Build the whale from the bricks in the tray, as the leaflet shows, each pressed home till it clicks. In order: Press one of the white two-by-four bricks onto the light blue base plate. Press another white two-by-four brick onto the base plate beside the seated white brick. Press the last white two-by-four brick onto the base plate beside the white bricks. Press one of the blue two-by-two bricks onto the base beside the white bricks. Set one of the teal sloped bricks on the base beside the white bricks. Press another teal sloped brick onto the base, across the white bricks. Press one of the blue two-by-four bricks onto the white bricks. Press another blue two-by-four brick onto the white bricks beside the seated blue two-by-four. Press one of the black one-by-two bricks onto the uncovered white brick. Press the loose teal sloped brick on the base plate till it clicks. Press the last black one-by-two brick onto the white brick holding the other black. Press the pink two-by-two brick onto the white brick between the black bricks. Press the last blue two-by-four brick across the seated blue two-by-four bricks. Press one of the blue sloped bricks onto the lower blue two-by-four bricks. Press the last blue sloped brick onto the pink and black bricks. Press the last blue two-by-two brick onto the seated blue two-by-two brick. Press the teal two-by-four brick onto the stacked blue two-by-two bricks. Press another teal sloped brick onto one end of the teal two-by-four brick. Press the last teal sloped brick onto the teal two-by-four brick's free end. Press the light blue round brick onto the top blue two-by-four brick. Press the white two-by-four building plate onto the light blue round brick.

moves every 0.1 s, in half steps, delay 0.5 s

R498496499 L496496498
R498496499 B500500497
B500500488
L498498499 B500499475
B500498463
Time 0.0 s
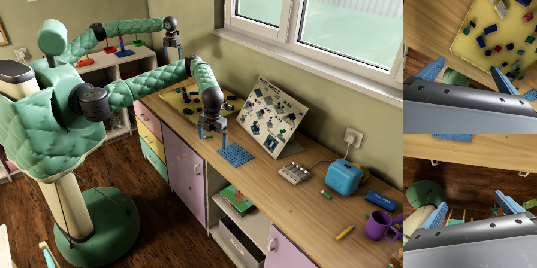C535 R508691500500600500580500440110e483651620 L450677714500600500580500440110e326636735

B500498452
B500498442
R496496500 B500498436
B500497428
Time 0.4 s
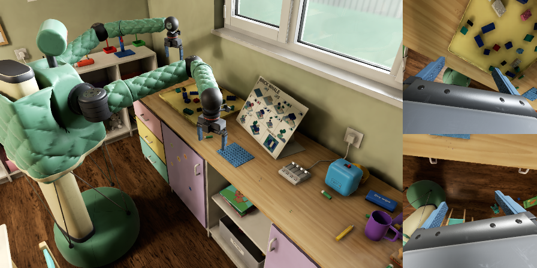C535 R505691492500600500578500437110e486651613 L456677709500600500578500437110e333636734

B500497424
B500497423
B499497423
B499497426
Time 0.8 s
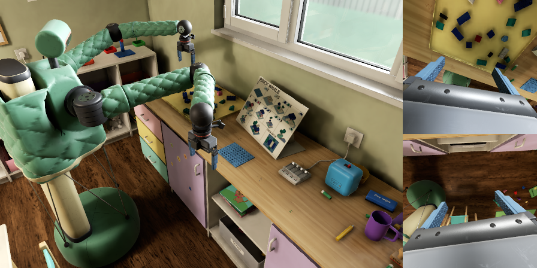C535 R492691461500600500566500425110e493651583 L480677683500600500566500425110e362636729

B500497432
B500497438
L498498504 B500498447
B500499456
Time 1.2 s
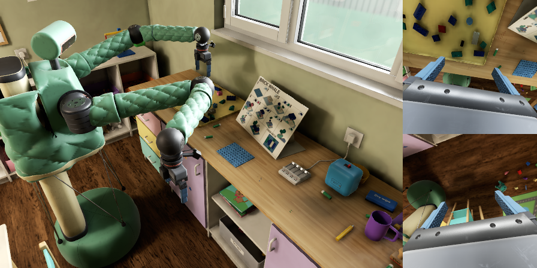C535 R465691422500600500547500412110e494651541 L504677640500600500547500412110e400636712

B500499467
B500499480
B500499492
hold
